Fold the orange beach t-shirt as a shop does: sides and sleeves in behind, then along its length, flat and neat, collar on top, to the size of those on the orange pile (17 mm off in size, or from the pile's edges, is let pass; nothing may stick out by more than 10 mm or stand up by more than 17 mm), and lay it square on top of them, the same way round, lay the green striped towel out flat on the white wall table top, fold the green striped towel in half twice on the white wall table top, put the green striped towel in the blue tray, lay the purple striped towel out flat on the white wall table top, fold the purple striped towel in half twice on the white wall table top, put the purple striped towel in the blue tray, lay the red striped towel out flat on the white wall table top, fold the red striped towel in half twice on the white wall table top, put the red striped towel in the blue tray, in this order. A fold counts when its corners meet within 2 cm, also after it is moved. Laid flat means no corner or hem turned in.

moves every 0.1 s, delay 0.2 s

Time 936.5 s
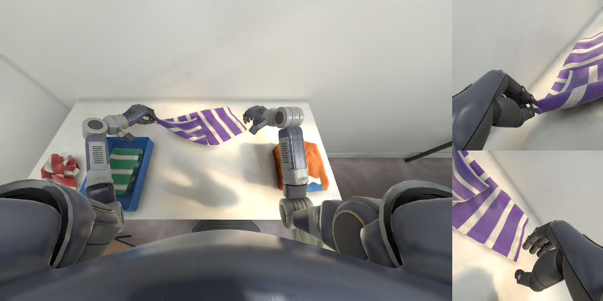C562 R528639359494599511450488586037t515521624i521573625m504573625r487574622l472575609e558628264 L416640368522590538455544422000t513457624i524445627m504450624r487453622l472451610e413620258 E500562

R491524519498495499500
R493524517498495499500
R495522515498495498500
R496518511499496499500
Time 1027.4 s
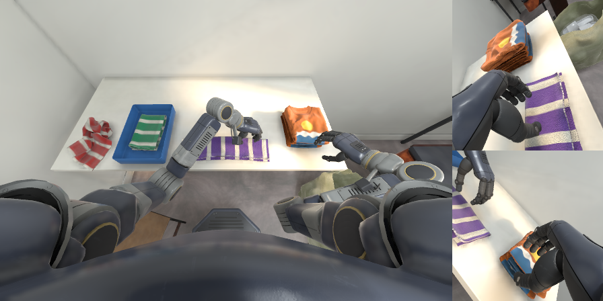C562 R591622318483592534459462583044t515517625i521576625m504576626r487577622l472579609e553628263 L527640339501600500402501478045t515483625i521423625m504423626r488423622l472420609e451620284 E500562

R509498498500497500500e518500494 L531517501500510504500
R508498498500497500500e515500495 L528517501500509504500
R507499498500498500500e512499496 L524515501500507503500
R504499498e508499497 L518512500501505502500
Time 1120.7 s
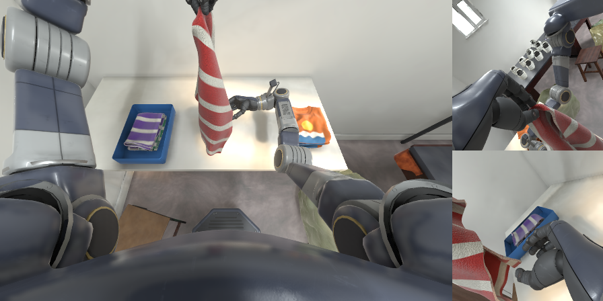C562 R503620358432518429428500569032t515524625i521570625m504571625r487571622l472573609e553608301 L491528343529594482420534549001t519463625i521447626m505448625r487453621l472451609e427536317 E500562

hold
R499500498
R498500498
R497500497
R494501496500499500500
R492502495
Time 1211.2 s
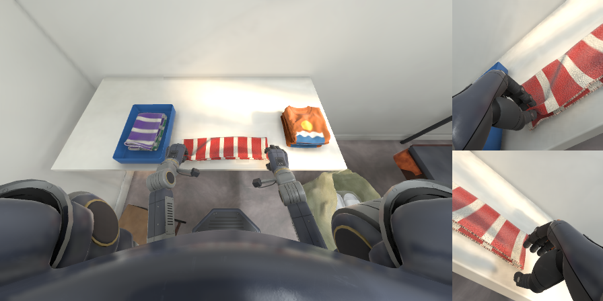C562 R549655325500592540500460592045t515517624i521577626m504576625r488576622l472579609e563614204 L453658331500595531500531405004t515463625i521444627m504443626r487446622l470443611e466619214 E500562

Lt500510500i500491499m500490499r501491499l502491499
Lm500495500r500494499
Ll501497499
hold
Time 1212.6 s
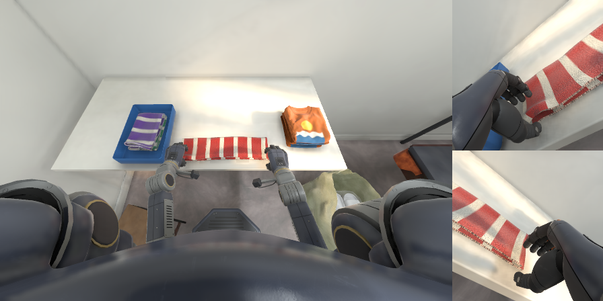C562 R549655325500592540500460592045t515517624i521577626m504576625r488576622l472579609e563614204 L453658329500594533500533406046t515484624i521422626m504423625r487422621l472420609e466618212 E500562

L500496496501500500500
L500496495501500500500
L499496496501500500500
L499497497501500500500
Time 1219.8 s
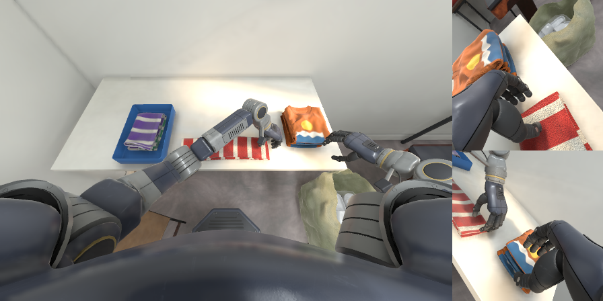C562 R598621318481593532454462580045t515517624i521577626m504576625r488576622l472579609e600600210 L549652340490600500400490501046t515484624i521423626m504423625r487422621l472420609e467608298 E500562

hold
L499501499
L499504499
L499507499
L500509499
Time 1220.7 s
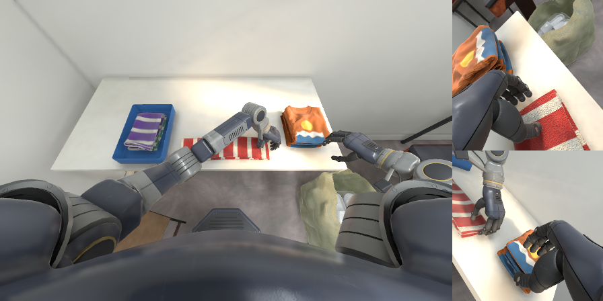C562 R597621318481593532454462580045t515517624i521577626m504576625r488576622l472579609e599600210 L549657340490600500400490501046t515484624i521423626m504423625r487422621l472420609e467608297 E500562

L499507499
L500505499
L500502499
hold
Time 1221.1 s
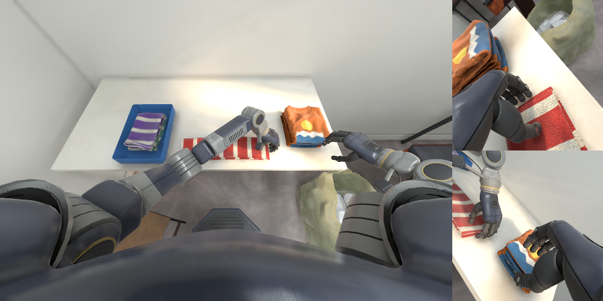C562 R597621318481593532454462580045t515517624i521577626m504576625r488576622l472579609e599600210 L549661340490600500400490501046t515484624i521423626m504423625r487422621l472420609e467609296 E500562

Lt500499500
hold
Lt500495500i500504500m500504500r500504500l500505500
L497501499i500505500m500505500r500505500l500506500
L496501499t500495500i500505500m500505500r500505500l500506500
L495501499t500495500i500505500m500505500r500504500l500505500
L495501499t500495500i500505500m500505500r500504500l500505500
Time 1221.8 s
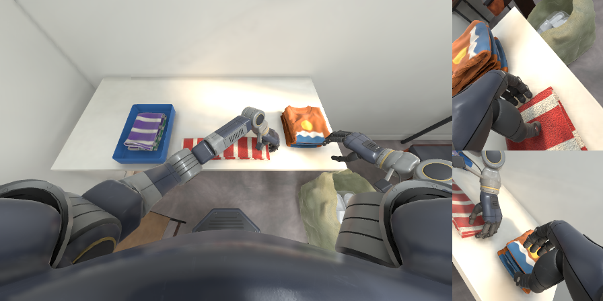C562 R597621318481593532454462580045t515517624i521577626m504576625r488576622l472579609e600600210 L549661340491600500400491501041t515482625i521426625m504426625r487426621l472424609e467609296 E500562

L495501499t500495500i500506500m500505500r500504500l500505500
L496501499t500495500i500506500m500505500r500504500l500505500
L496501499t500495500i500506500m500505500r500504500l500505500
L495501499t500494500i500506500m500505500r500504500l500505500
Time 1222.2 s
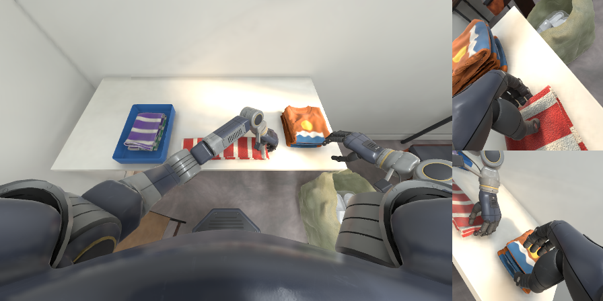C562 R597621318481593532454462580045t515517624i521577626m504576625r488576622l472579609e600600210 L547661340490600500400490501030t515477625i521432626m504432625r487431621l472431609e466610296 E500562

L495501499t500494500i500506500m500506500r500504500l500505500
L495501499t500494500i500506500m500506500r500504500l500505500
L495501499t500493500i500506500m500506500r500504500l500505500
L495502499t500493499i500507499m500506499r500504500l500505500
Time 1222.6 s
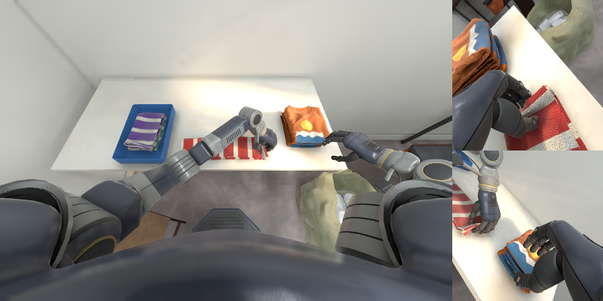C562 R597621318481593532454462580045t515517624i521577626m504576625r488576622l472579609e600600210 L546661340490600500400490501018t515472625i521440626m504439626r487436621l472437609e465610295 E500562

L495502499t500492499i499508499m500506499r500504500l500505500
L495502499t500496499i499509498m500506499r500505500l501505500
L495502499i499504498m500506499r500505500l501505500
L494502499m500507499r500505500l500505500
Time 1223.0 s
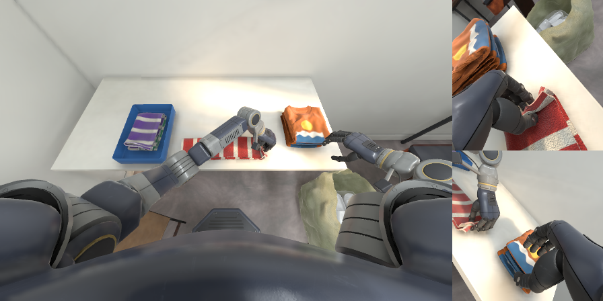C562 R597621318481593532454462580045t515517624i521577626m504576625r488576622l472579609e600600210 L545661340491600500400491501010t514469625i522443627m504444626r487441621l472444609e464611295 E500562

Li500502499m501507499r500505500l500504500
Lt501491498i500506499m501502499r500508500
Lt502484496i499510497m501503497
Lt503477493i499514495m500505496
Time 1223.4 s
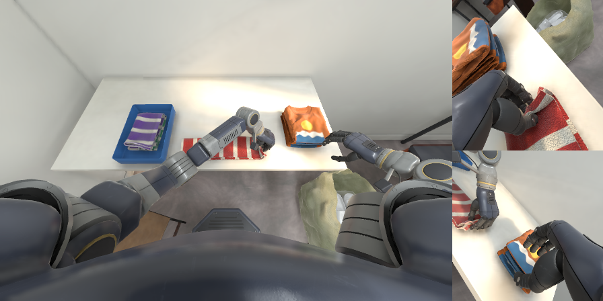C562 R597621318481593532454462580045t515517624i521577626m504576625r488576622l472579609e600600210 L544661340491600500400491501009t514470625i521444626m503449627r487447622l472450609e464611295 E500562

Lt503477493
Lt503479493
Lm501507497
Lt503479493i498513495
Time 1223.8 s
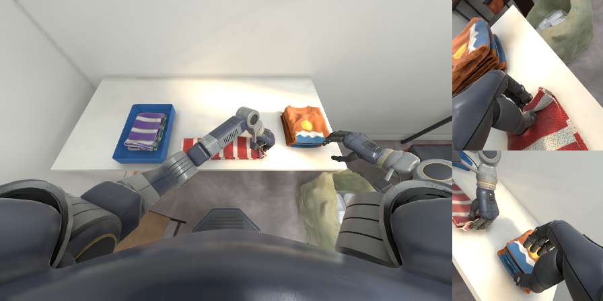C562 R597621318481593532454462580045t515517624i521577626m504576625r488576622l472579609e600600210 L544661340490600500400490501005t514467625i522445626m504447626r487452622l472451609e464611295 E500562

hold
L497500499
L496498499
L495495499
L495492499500500499500
R499499499 L494490499
L494489499500500499500
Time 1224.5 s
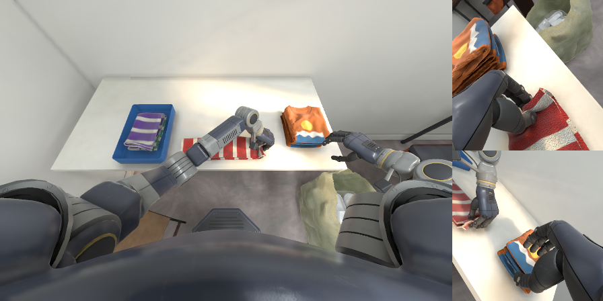C562 R597621318481593532454462580045t515517624i521577626m504576625r488576622l472579609e599600210 L543660340490600500400490501004t514466625i521446626m504447626r487452622l472451609e463612294 E500562

L495489499500500499500
L495490499500500499500
L496493499
L497494500500500499500
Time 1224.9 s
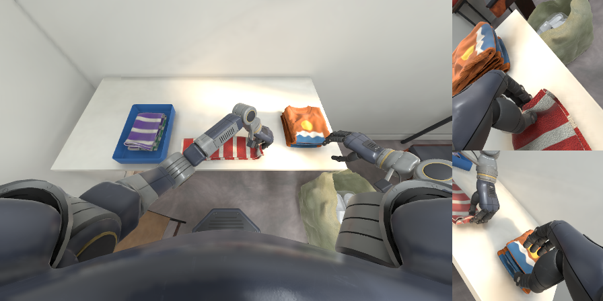C562 R597621318481593532454462580045t515517624i521577626m504576625r488576622l472579609e600600210 L541656340492600500400492502004t514466625i521446626m504447626r487453622l472451609e461612294 E500562

hold
hold
hold
L497496499
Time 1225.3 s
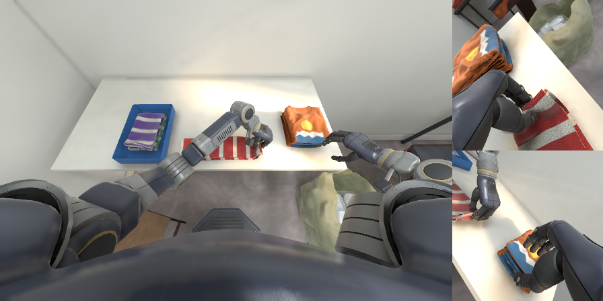C562 R597621318481593532454462580045t515517624i521577626m504576625r488576622l472579609e600600210 L540653340493600500400493502004t514466625i521446626m504447627r487453622l472451609e460612294 E500562

L493491499500499499500
L490487499500499498500
L487484499500500498500
L484482499500500497500
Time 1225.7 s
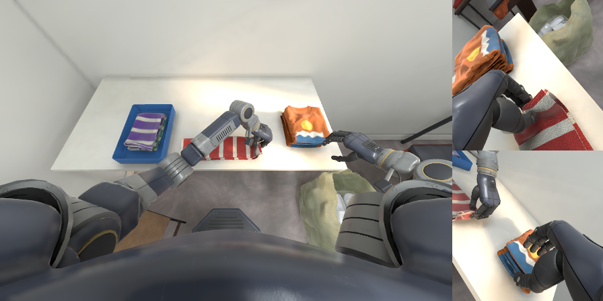C562 R597621318481593532454462580045t515517624i521577626m504576625r488576622l472579609e599600210 L539652340493600500400493501004t514466625i521446626m504447627r487453622l472451609e459613294 E500562

L482481499500500497500
L481482499500500497500e487502499
L481483499500499497500
L480485499500499497500
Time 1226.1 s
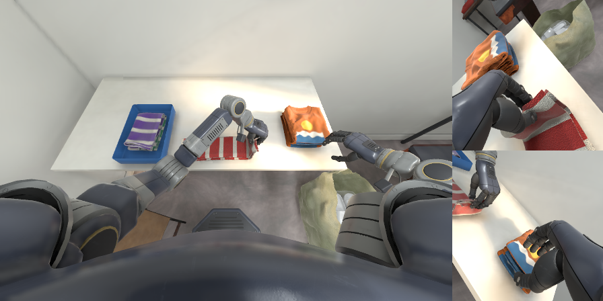C562 R597621318481593532454462580045t515517624i521577626m504576625r488576622l472579609e600600210 L533644340498600500400498501004t514466625i521446626m504447627r487453622l472451609e455615292 E500562

L479485499500500497500i499513495m501508496
L477485499499500497500
L476486499499500497500
L475488499500500497500
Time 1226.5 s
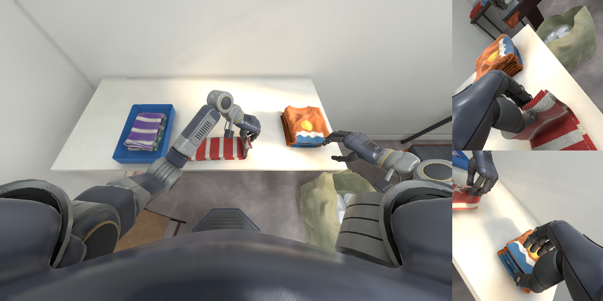C562 R598621318481593532454462580045t515517624i521577626m504576625r488576622l472579609e600600210 L524637340502600501400502500004t514466625i521446626m504447627r487453622l472451609e450616291 E500562

L475490498500500497500
L475494498500499497500
L475497499500499497500
L475498499500500497500
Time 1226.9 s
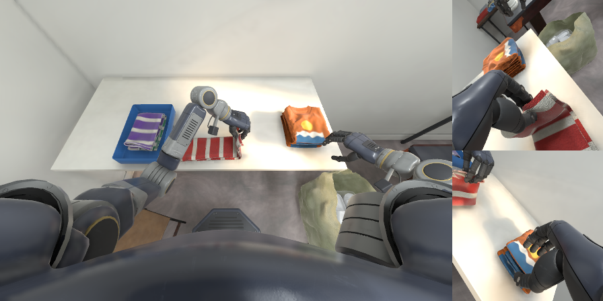C562 R598621318481593532454462580045t515517624i521577626m504576625r488576622l472579609e600600210 L514632340507600500400507500004t514466625i522446626m504447627r487453622l472451609e445618288 E500562

L474499498500500497500
L473499498500499497500
L473500498500499497500
L473499499500500497500
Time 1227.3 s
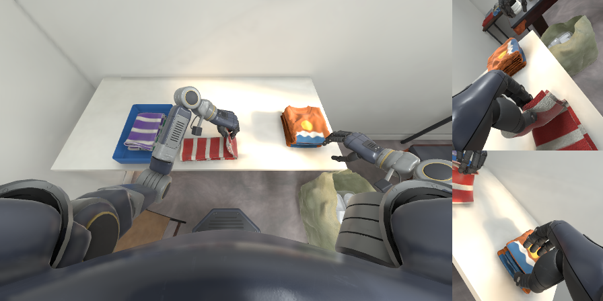C562 R598621318481593532454462580045t515517624i521577626m504576625r488576622l472579609e600600210 L504631340512599501401512499004t514465625i522446626m504447627r487453622l472451609e442620283 E500562

L474500499500500497500
L474501498500499497500
L474502498500499496500
L474505498500499496500
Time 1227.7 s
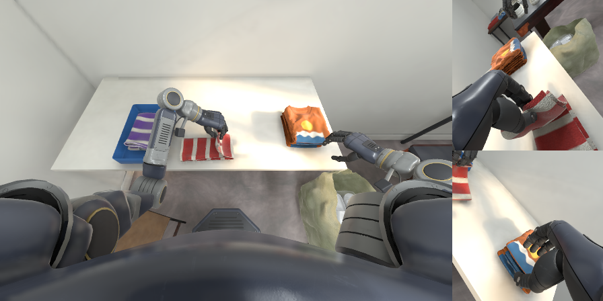C562 R598621318481593532454462580045t515517624i521577626m504576625r488576622l472579609e600600210 L492631339517599501401517498004t514465625i522446626m504447627r487453622l472451609e439622279 E500562

L475508499500499496500
L475511498499500497500
L476512498500500497500
L477513499500499496500
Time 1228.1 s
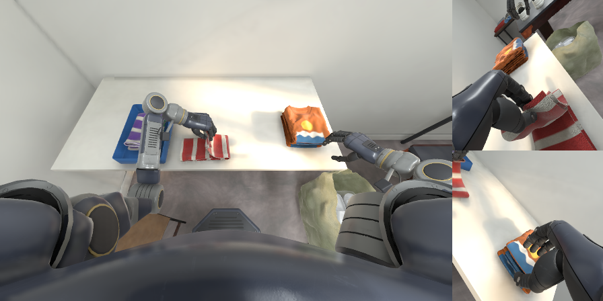C562 R598621318481593532454462580045t515517624i521577626m504576625r488576622l472579609e600600210 L482634339523597501403523497004t514465625i522446626m504447627r487453622l472451609e437624274 E500562

L478513499500499496500
L479514499500500496500
L481516498500500497500
L483516498500500497500
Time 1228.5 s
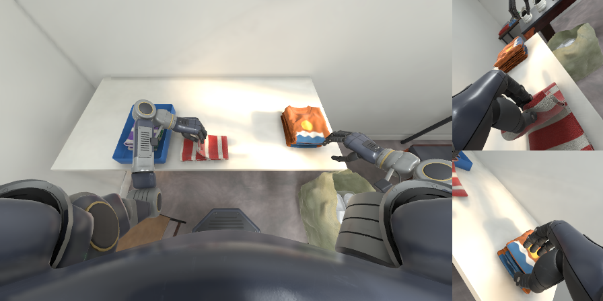C562 R598621318481593532454462580045t515517624i521577626m504576625r488576622l472579609e600600210 L472639339528596501404528496004t514465625i522446626m504447627r487453622l472451609e436625271 E500562

L485515499500499497500
L489512499
L492509499501500499500
L496505499
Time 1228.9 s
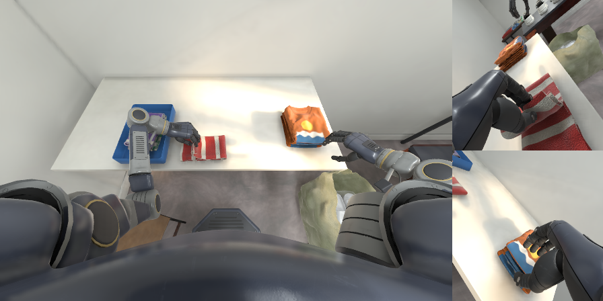C562 R598621318481593532454462580045t515517624i521577626m504576625r488576622l472579609e600600210 L465646339533594501406533496004t514465625i522446626m504446627r487453622l472451609e435625269 E500562

hold
hold
hold
L499499499
hold
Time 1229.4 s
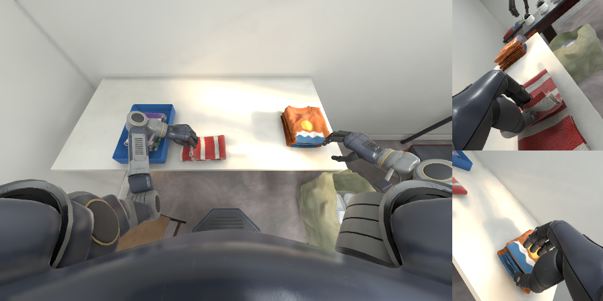C562 R598621318481593532454462580045t515517624i521577626m504576625r488576622l472579609e600600210 L463649339534594502406534496004t514465625i522446626m504446627r487453622l472451609e435626268 E500562

L497500499
L496501499500500499500
L494502499
L493503499
L492504499500500499500
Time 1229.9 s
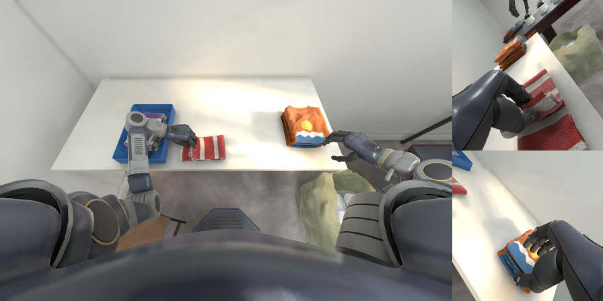C562 R598621318481593532454462580045t515517624i521577626m504576625r488576622l472579609e600600210 L462649338534594502406535496004t514465625i522446626m504446627r487453622l472451609e435626268 E500562

L492505499
L493506499500500499500
L494507499
L495507499500500499500
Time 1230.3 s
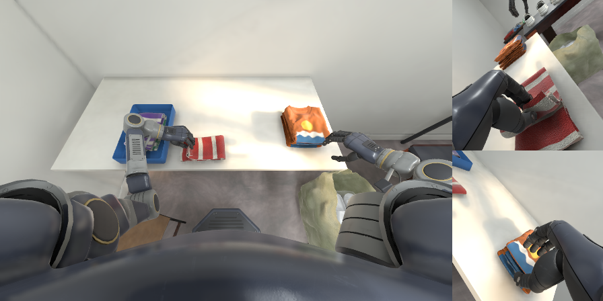C562 R598621318481593532454462580045t515517624i521577626m504576625r488576622l472579609e600600210 L459651338535593502407535496004t514465625i522446626m504446627r487453622l472451609e434625268 E500562

L495506499
L497505499500499499500
L498504499
hold
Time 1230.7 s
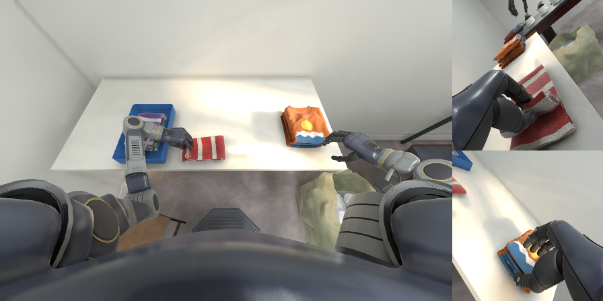C562 R598621318481593532454462580045t515517624i521577626m504576625r488576622l472579609e600600210 L457654338537593502407537496004t514465625i522446626m504446627r487453622l472451609e434625269 E500562

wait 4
L500500499
hold
hold
L500500500
hold
Lt502484494i499510496m500506496r500498500l499498501
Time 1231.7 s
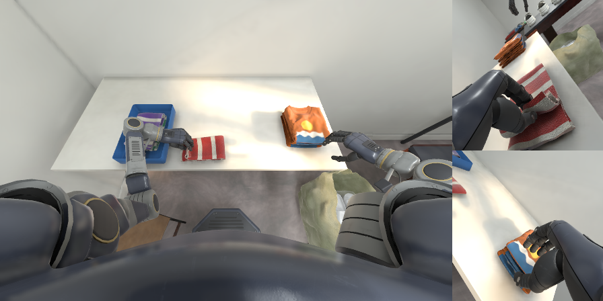C562 R598621318481593532454462580045t515517624i521577626m504576625r488576622l472579609e600600210 L457655338537593502407537495004t514465625i522446626m504446627r487453622l472451609e434625268 E500562

Lt501498498i499497499m500494498r500489501l496488502
Lt501513500i499484500m500486499r498475501l499475501
Lt501519500i499482499m500483499r499475500l501476500
Lt500519501i500481499m500486500r501484499l502485498
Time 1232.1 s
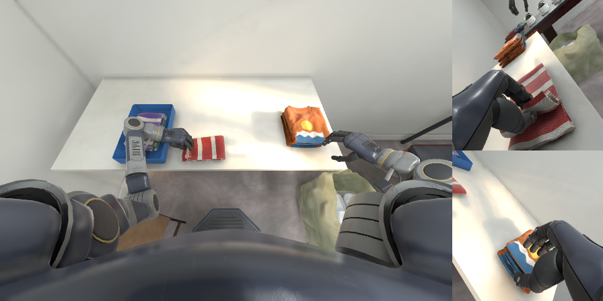C562 R598621318481593532454463580045t515517624i521577626m504576625r488576622l472579609e600600210 L457655338537593502407537495005t514465624i522445626m504444626r487449622l471447610e434625268 E500562

Lt500509500i500490499m500489500r502492499l502493498
Lm500494500l501496499
hold
hold
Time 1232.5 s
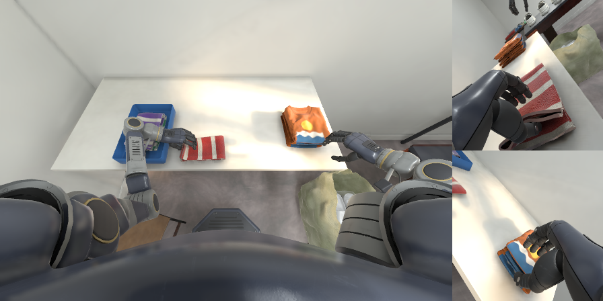C562 R598621318481593532454463580045t515517624i521577626m504576625r488576622l472579609e600600210 L457655338537593502407537495045t515484625i521423625m504426625r487424622l472423610e434625268 E500562

Lt500499500
hold
L500499499
hold
L499499499
L499498499500501501500
hold
L499499499
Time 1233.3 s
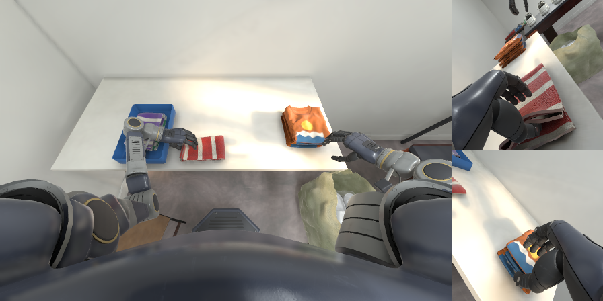C562 R598621318481593532454463580045t515517624i521577626m504576625r488576622l472579609e600600210 L457655338537593502407537495046t515484624i521423625m504423625r488422622l472421609e434625268 E500562

L499499499
L499498499500499501500
hold
L499499499500500501500
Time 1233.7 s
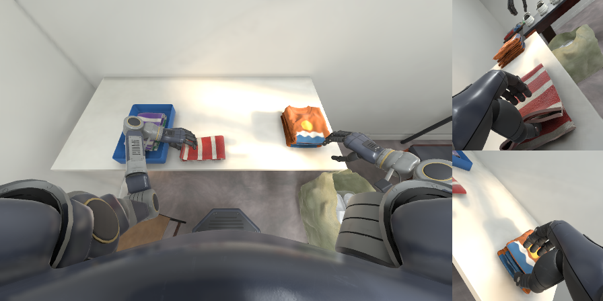C562 R598621318481593532454463580045t515517624i521577626m504576625r488576622l472579609e600600210 L457655338536593501407536496046t515483624i521423625m504423625r488422622l472421609e434625269 E500562

hold
hold
L499499499
hold
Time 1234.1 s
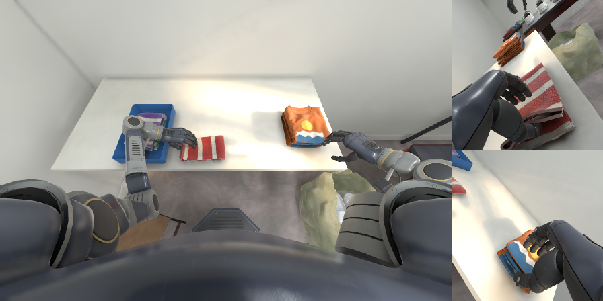C562 R598621318481593532454463580045t515517624i521577626m504576625r488576622l472579609e600600210 L456654338535594501406535495046t515483624i521423625m504423625r488422622l472421609e434625269 E500562

L500499499501500501500
L500499499
L500499499500500500500
hold
L499500499
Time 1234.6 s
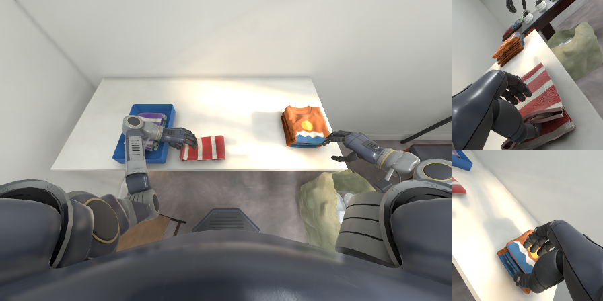C562 R598621318481593532454462580045t515517624i521577626m504576625r488576622l472579609e600600210 L456654338534594502406534496046t515483624i521423625m504423625r488422622l472421609e434625268 E500562

L498501498500500502500
L497502497500500504500
L496502496500500505500
L495502495500500506500
L495502495500500508500
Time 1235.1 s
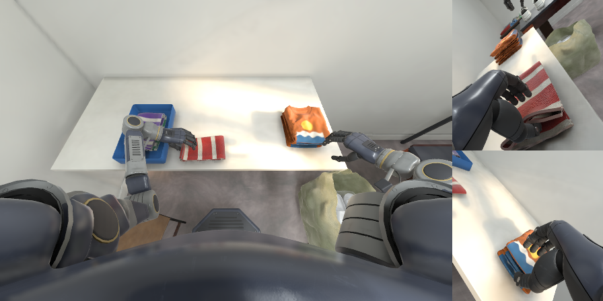C562 R598621318481593532454463580045t515517624i521577626m504576625r488576622l472579609e600600210 L455655338530595502405530495046t515483624i521423625m504423625r488422622l472421609e434625268 E500562

L494500495499500509500
L494500495499500509500
L494500495500500510500
L494500495500500511500
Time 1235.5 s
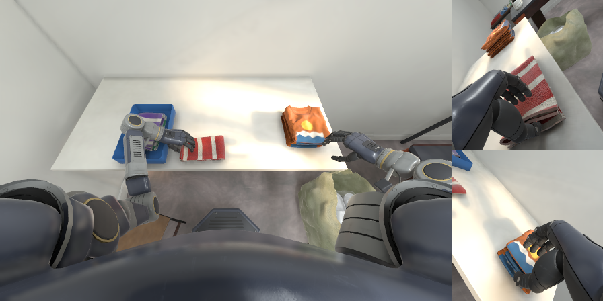C562 R598621318481593532454462580045t515517624i521577626m504576625r488576622l472579609e600600210 L453656336518598501402518495046t515483624i521423625m504423625r488422622l472421609e434626267 E500562

L493499495499500511500
L493498495499500510500
L493498496500500510500
L493498496500500510500
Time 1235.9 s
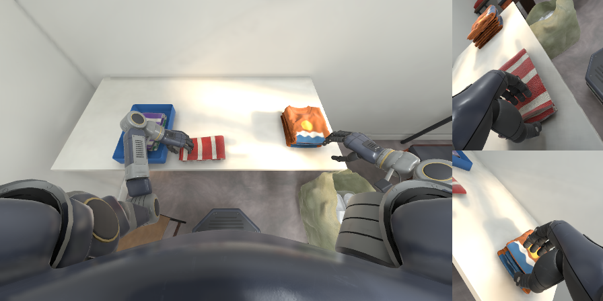C562 R598621318481593532454462580045t515517624i521577626m504576625r488576622l472579609e600600210 L449656334502600500400502495046t515483624i521423625m504423625r488422622l472421609e435626266 E500562

L494499495499500510500
L494500495499500511500
L494500496500500511500
L495500496500500510500
